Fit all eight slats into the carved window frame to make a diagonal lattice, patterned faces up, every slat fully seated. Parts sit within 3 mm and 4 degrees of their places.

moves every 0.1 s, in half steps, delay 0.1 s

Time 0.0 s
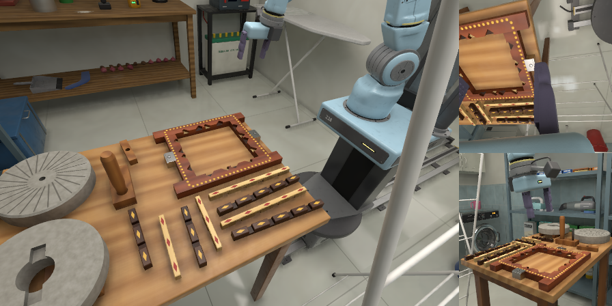C544 R528567433487599506589509545072e601468430

hold
R500506500
R500520500e500518500
R500536500e500536500
R500546500e498544499
R500546500e496542501
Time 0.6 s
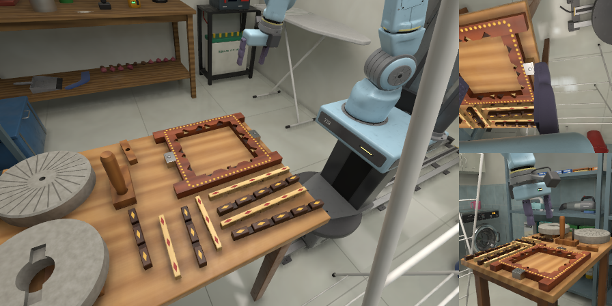C544 R528574433487599506589509545072e600474430

R500546500e497542501
R500538500e502540501
R500522500e509534499
hold
hold
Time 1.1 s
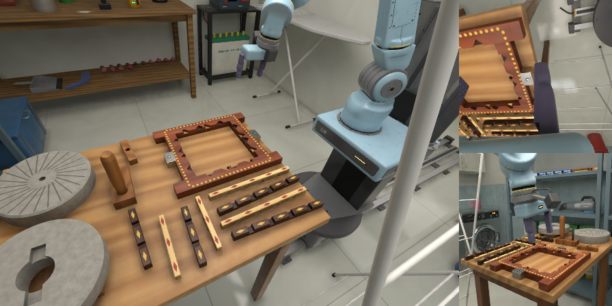C544 R528582433487599506589509545072e601483430

hold
hold
hold
R500500481504490501460
R497500459509480503460
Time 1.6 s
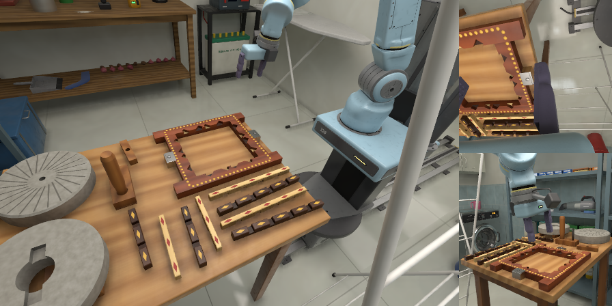C544 R528582431486599507587509548069e601483429

R496500433514470507460
R493500417516460510468
R491500404517454512500
R491500399518452515500
R492498396517452517500
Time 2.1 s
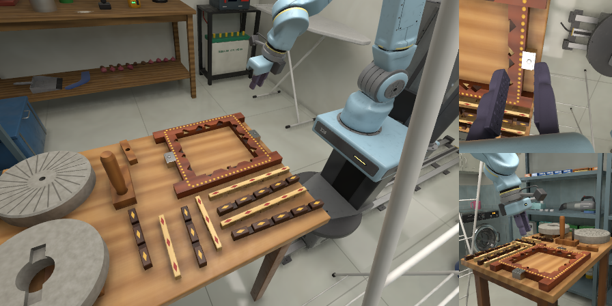C544 R526582408472595514562507578026e602483421

R493498394515452518500
R491498393512452519500
R490498395512452521500
R491500393509450522500
R490502395507452522500
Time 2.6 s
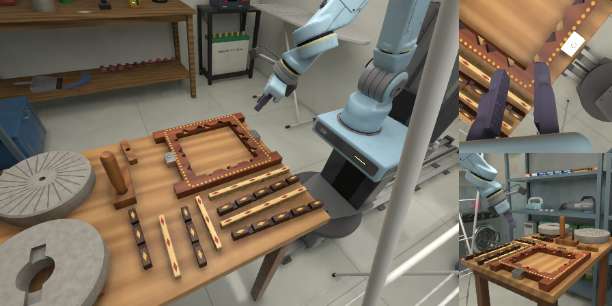C544 R524581379449586507520504598026e602485410

R491512404505456523500
R493522411503458522500
R495524430500466517500
R496522456500476511500e506514451
R498522474499482508500e504512463
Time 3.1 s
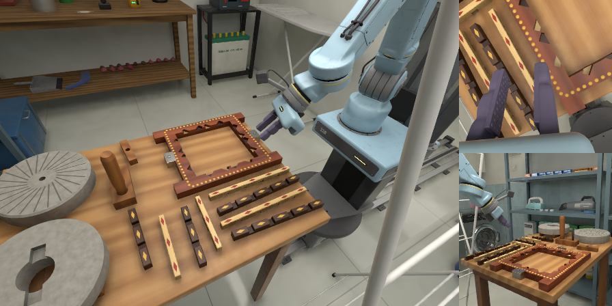C544 R522586358436576489485502599026e602489396

R500522477500484506500e492512480
R497522478500486506500e479510495
R498522474499486508500e467510503
R498524474499484508500e458512511
R497534473499480510500e443520518
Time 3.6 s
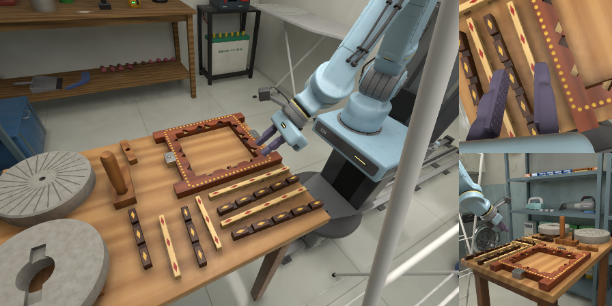C544 R522593351434572479471500596026e596492394

R497542473498476512500e431526520
R498542474496476511500e431530522
R501536479495478509500e440528521
R501528485496484505500e457522513
R500514494499492504500e479512505
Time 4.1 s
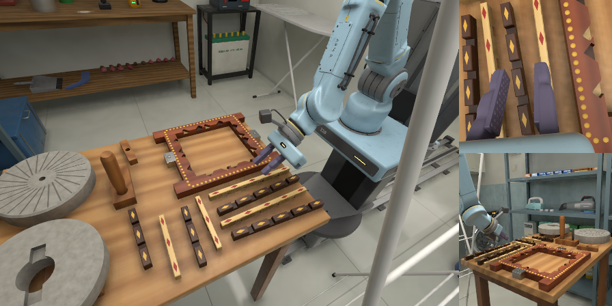C544 R522603345433565464453500588026e580499399

R501504498
hold
hold
R503512492
R508524484
R510538476
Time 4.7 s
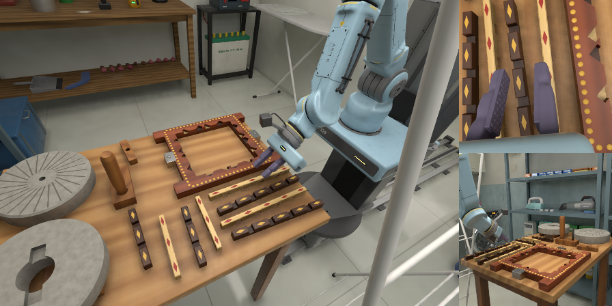C544 R522605344433565464452500588026e578502397

R510544478
R505542485
R503536492498498499500
R501532498
R500530500500500500500
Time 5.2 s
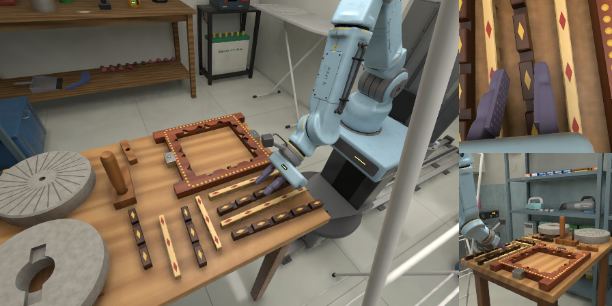C544 R524615340433565463452500588026e573508392

R503522497
R504516495
hold
hold
hold
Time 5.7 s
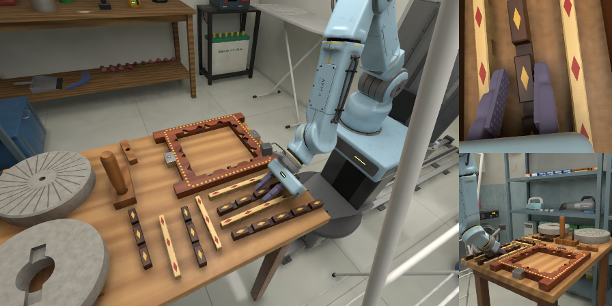C544 R525620339433565463452500588026e570512390

R500500500500500500473
hold
hold
hold
hold
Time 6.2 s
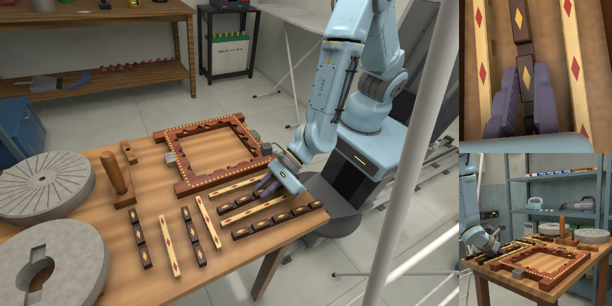C544 R525620339433565463452500588015e570512390

hold
R500490500
R500474500
R500450500500496500500
R499428502500490500500
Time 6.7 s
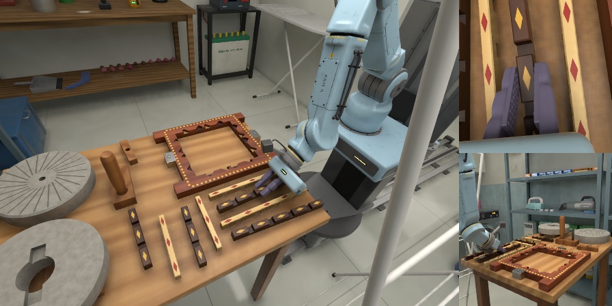C544 R525614339434565462451500587015e573508392

R493428508500484500500
R485448518500484500500e501470564
R477468524501484498500e474490580
R474472527501484498500e466498590
R472478531498482499500e463508595
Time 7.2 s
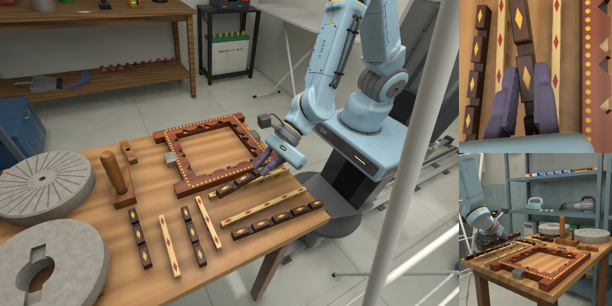C544 R520601344440565453439500579015e572501411

R468488536498482499500e457518597
R465494539500484500500e459526594
R462494542500482500500e462530597
R454496552500476500500e465538606
R445500566500472500500e467546613
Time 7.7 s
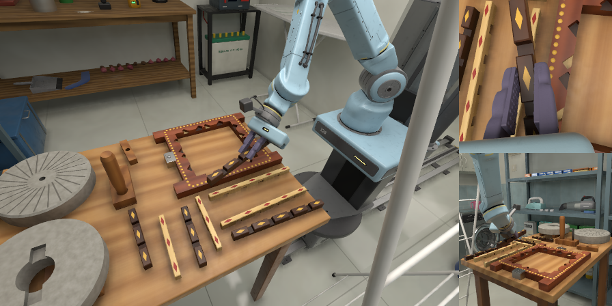C544 R510598356450565443425500566015e562508437

R442502569499472497500e472550605
R441504566499470497500
R439504570500470500500
R443506567500472500500e491528537
R449508561500474500500e490520516
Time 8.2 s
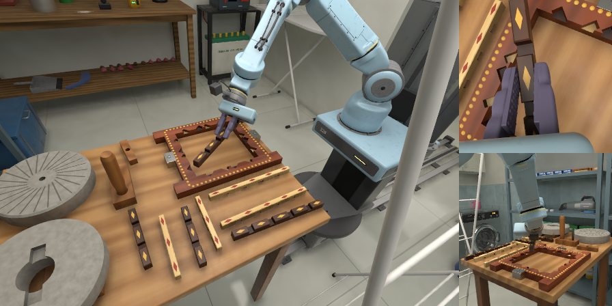C544 R494599375467565431410501544015e557519458

R456508548500478500500e489516502
R471508534500484500500e489510494
R482508521500490500500e493506491
hold
R497500503
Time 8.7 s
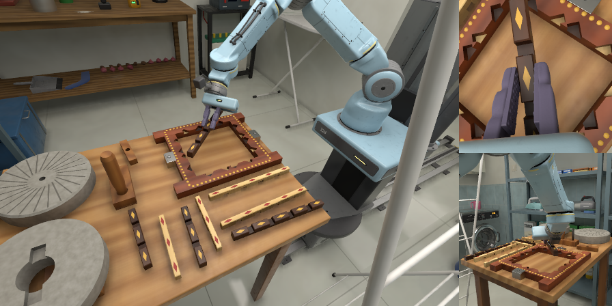C544 R486601383476565428405500532015e555522458

hold
hold
R500512500
R498526499e489514496
R496538501497500501500e485522499
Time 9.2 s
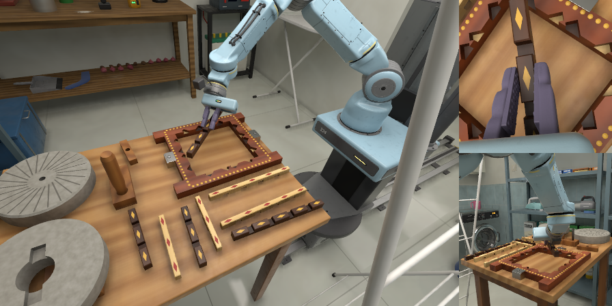C544 R486602383476565428405500532015e554522458

R498542499e482530509
R500540500
R500530500
R500522500
R499516502
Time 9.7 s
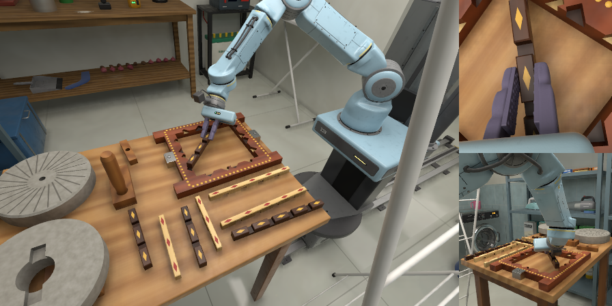C544 R485612383476564427405500532015e550530459

R500514500
R500512500
R500512500
R500512500
hold
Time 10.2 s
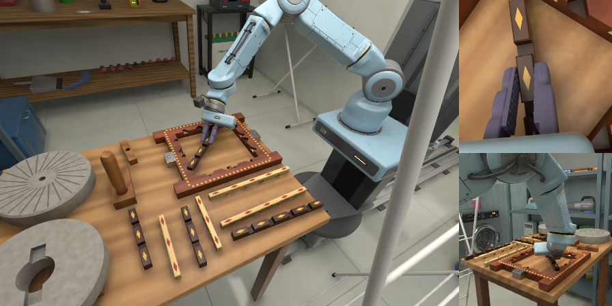C544 R485616383475564427405500532015e549532460

hold
R500506500500500500512
hold
hold
hold
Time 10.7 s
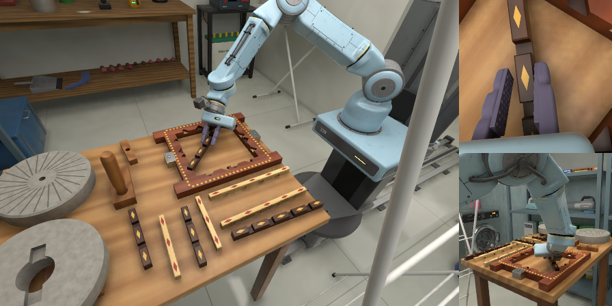C544 R485617383475564427405500532027e548533460

hold
hold
R500478500
R500456500500502500500
R508436488502512501500
R519432471500522500500
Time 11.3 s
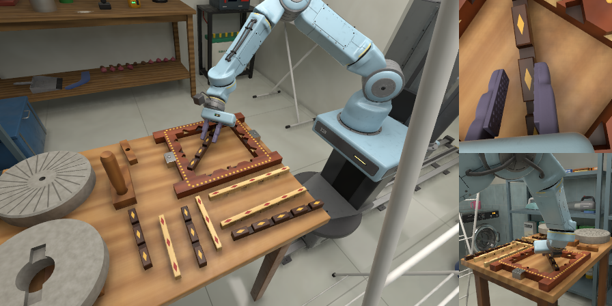C544 R486610383474564427406500534027e552526458

R537450447499528502500
R550476435500530500500
R559490429500528500500
R558496431500528500500e487518495
R559498429500530500500e482516473
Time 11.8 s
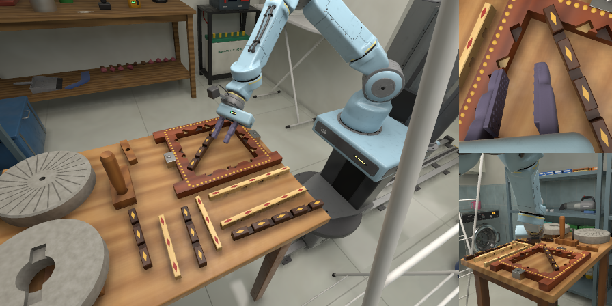C544 R498601367456564437418500557027e554523457

R562498420501530503500
R564500421502532501500
R564500421500534500500
R566500421499534502500
R565502423499534502500
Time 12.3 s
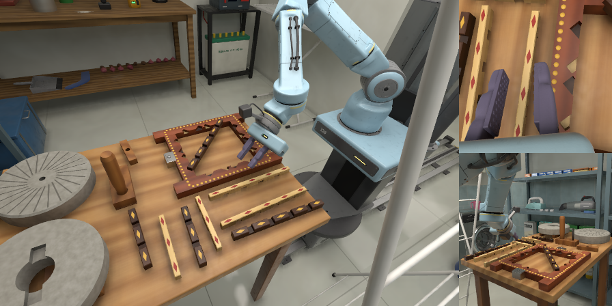C544 R515601346440564452438500579027e550522434

R562504426500530500500
R555506434500528500500
R541508449500522500500
R530508464500516500500
R517506481
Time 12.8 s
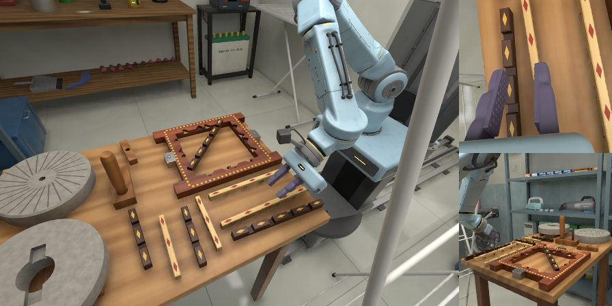C544 R530602328430564469459500591027e554521408

R507502492502504501500
hold
R500500500500500500500
hold
R501506496
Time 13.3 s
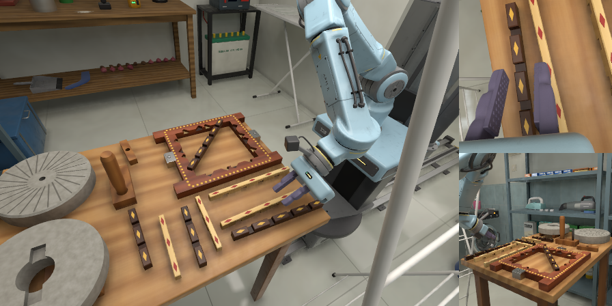C544 R532603327429564471462500593027e555521406

R506518489
R510530484498500499500e488526481
R513542481e483536475
R510544484499498497500
R505540491
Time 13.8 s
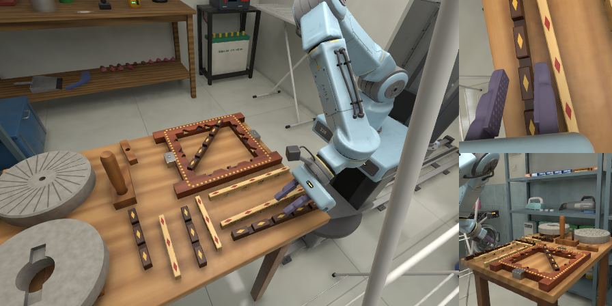C544 R534610323429564470462501593027e552528400

R503532499
R501530498
R501526498
R501520496
R503510497
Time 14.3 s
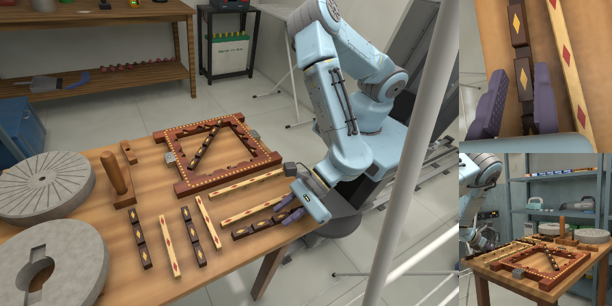C544 R534619322430565470462501592027e550533397

R501504498
R500502500
hold
hold
R500500500500500500473
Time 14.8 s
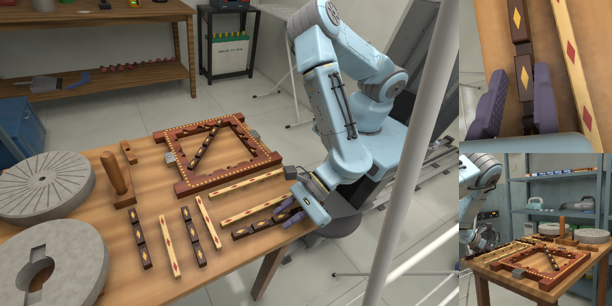C544 R535620322430565470462501592027e550534396

hold
hold
hold
hold
hold
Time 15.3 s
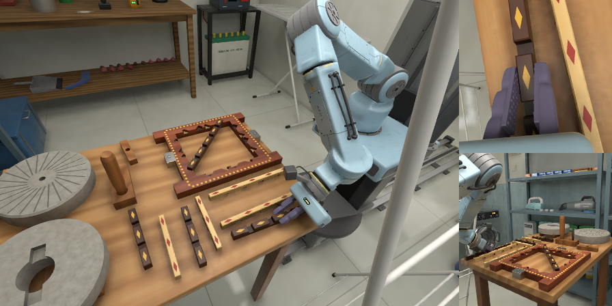C544 R535620322430565470461501592015e550534396

R500488500
R500468500e506480513
R499444502500496500500e508466530
R497422503500486500500e513448549
R486418521500476500500e511444578
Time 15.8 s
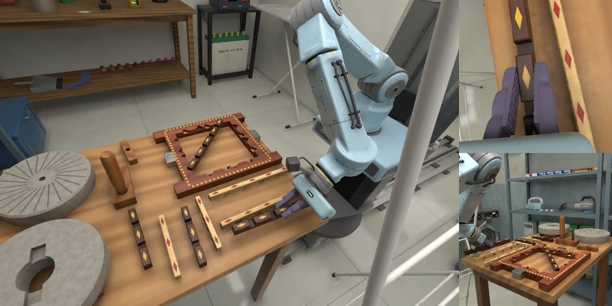C544 R534608322432565467457501590015e552526402

R470434549500472500500e502454609
R453458573501468498500e495472630
R448478583501466498500e493488635
R447492585498466499500e497502630
R446500587498468499500e503508624
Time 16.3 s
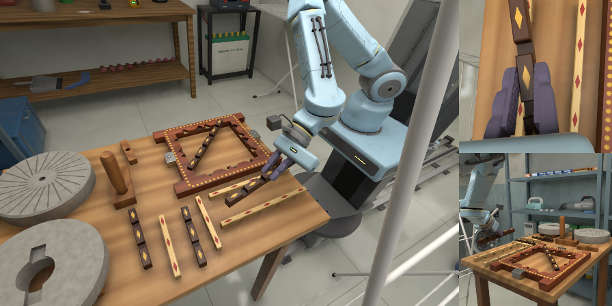C544 R523597341444565448432501574015e552519435

R447502590501468498500e512506612
R446500589501466498500
R449502584500468500500
R455504575500472500500e525486543
R459504568501474498500
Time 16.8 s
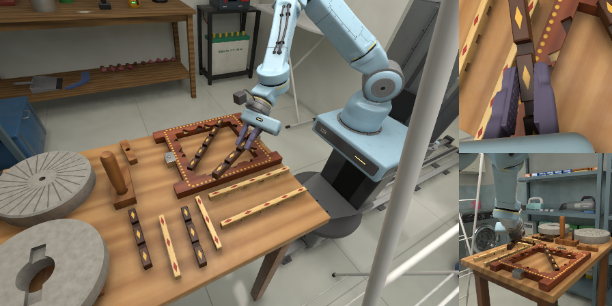C544 R508598364462565434414501551015e557518458

R459504564498476499500e522468486
R461504563498476499500e512478483
R470508551500480500500e501492490
R482508534502486501500
R493506514500494500500
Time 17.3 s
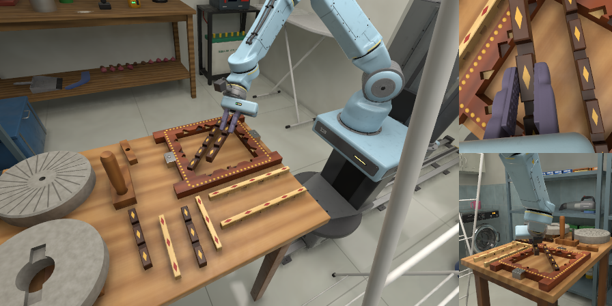C544 R499600379475565428406501533015e560514455

hold
R500500500
hold
R500500500
R498510499
R499524497
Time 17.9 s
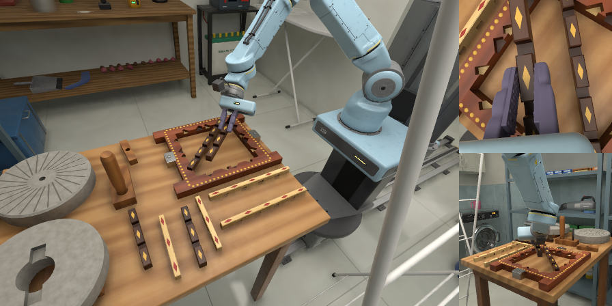C544 R499601379476565428405501532015e559515456

R497538497499498502500
R498546499
R498542499499498502500
R500534500
R500524500
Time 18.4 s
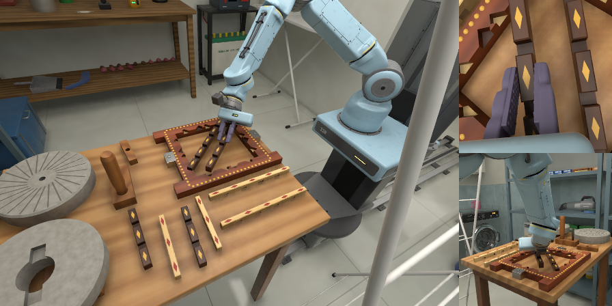C544 R498611379476564427405500531015e554524460

R500516500
R501514498
R500514500
R502512501
R502510501
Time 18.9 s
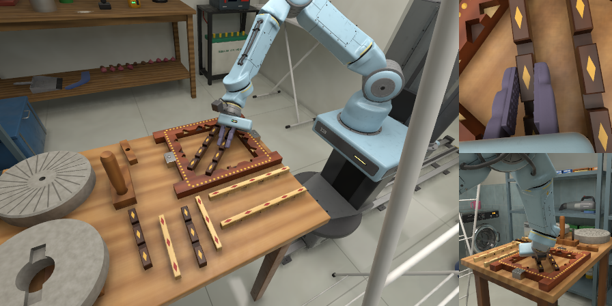C544 R498615379476564427405500531015e552528461

R500508500
hold
hold
R500506500500500500512
hold
hold
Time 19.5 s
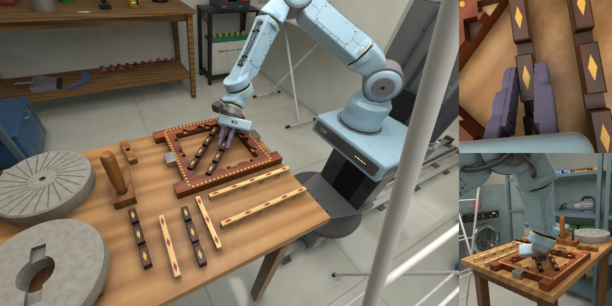C544 R498616379476564427405500532022e551530462

hold
hold
hold
R500478500500500500507
R497458501500504500500
R496446501502520501500
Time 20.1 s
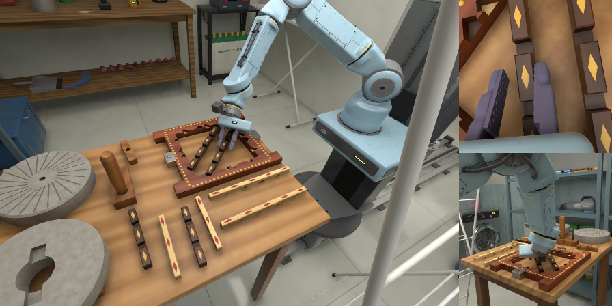C544 R498613379475564427405500532031e553525461

R492446497502536501500
R495452485503544499500e514496526
R495462473503544499500e502506513
R495470460503546499500e490506486
R494476451500550500500e483502458
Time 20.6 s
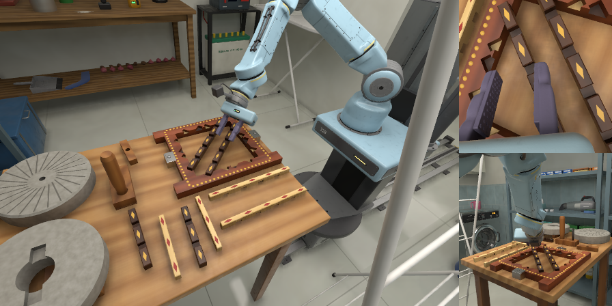C544 R497601375453566441422500562034e556523463

R495486443500554500500e478500431
R495492443502554501500e478496412
R495494441502554501500e481492396
R495496443502554501500e487494387
R496498444501554498500
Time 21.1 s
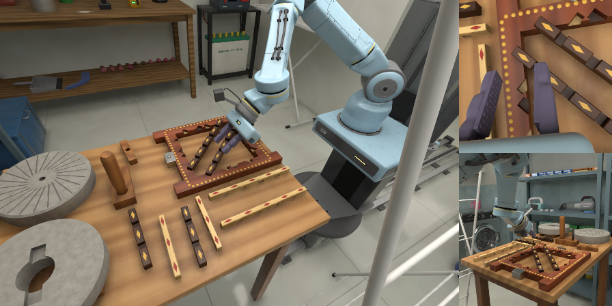C544 R496598360431567471461500592034e551522439

R497498442501554498500
R499498442502554501500
R500500441502554501500e503522382
R501502443501554498500
R501502443499554497500
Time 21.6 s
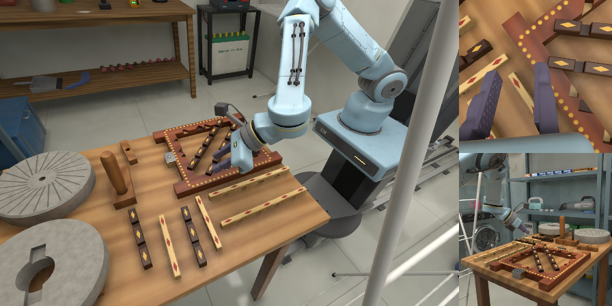C544 R495598344427568508511500599034e551526407

R502502439500552500500
R503504442500552500500
R505506444498550499500
R505506451498544499500
R502506463500534500500
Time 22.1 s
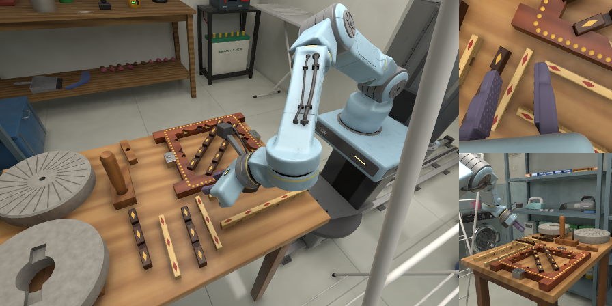C544 R496599329441570540556500583034e557540377

R501504473500524500500
R501502485500512500500
hold
hold
hold
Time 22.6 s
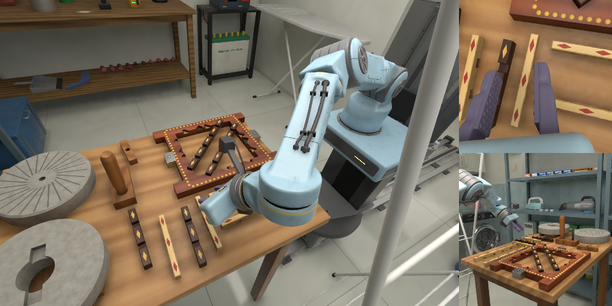C544 R497600324448570549568500573034e560546369

hold
B505500500
B517500500
B532500500
B544500500
B551500499
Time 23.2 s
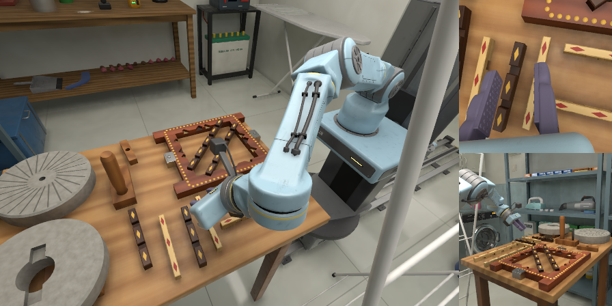C544 R488600320448570549568500573034e549546364

B552500499
B547500500
B536500500
B520500500
hold
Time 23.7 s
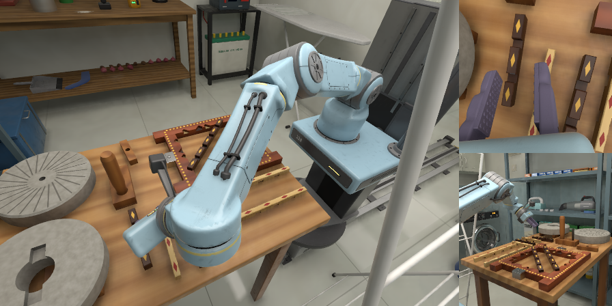C544 R466601309448570549568500573034e529546354

hold
hold
hold
hold
hold
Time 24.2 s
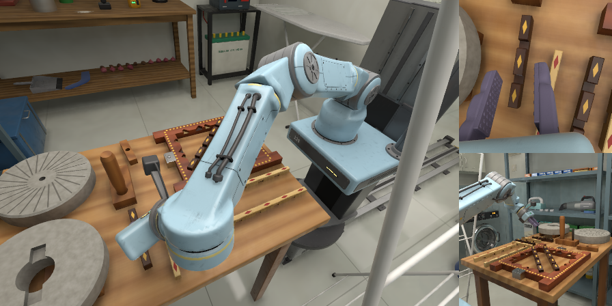C544 R466600309448570549568500573034e530546355

R489514502
R475530506
R467548510499500497500
R466556507
R477554505498500499500
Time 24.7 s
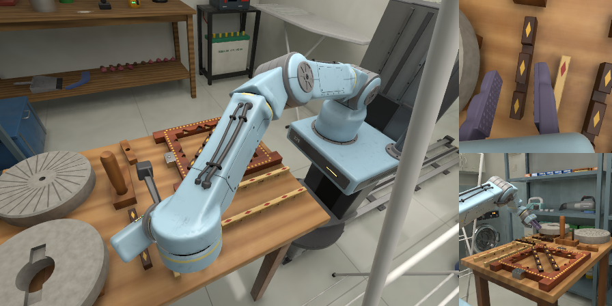C544 R461608311449571549568499573034e527554354

R489548500498500499500
R496538501
R498530499
R498522499
R496516499
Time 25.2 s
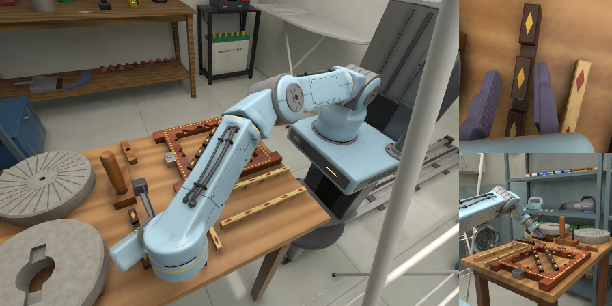C544 R458619311449572548569500573034e526561353

R497508497
hold
hold
R500500500500500500466
hold
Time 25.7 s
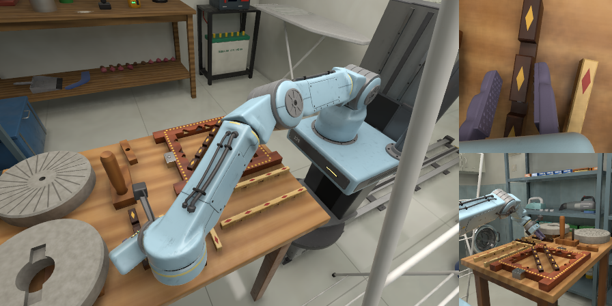C544 R458621311449572548569500573034e526562352

hold
hold
hold
hold
R500496500
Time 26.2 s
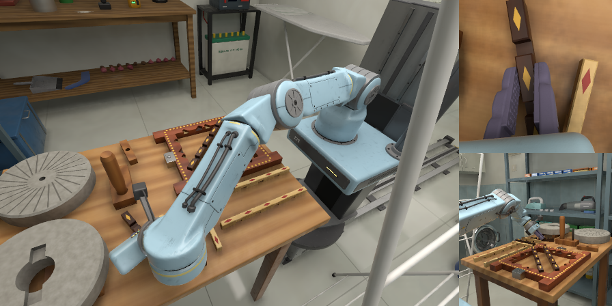C544 R458621311449571548569500573015e526562352

R500480500
R500458500500498500500e497476514
R500438500500486500500e494446530
R501426504500472500500e490416547
R509438516500466500500
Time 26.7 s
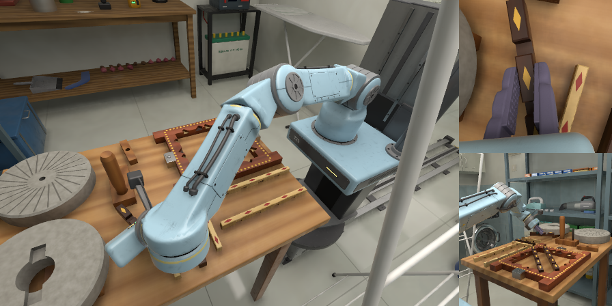C544 R458608311444571542560500580015e525551358

R516456527501464498500
R522468533501464498500
R530474540498462499500
R535484546499460497500e490434596
R539494552501458498500e493444599
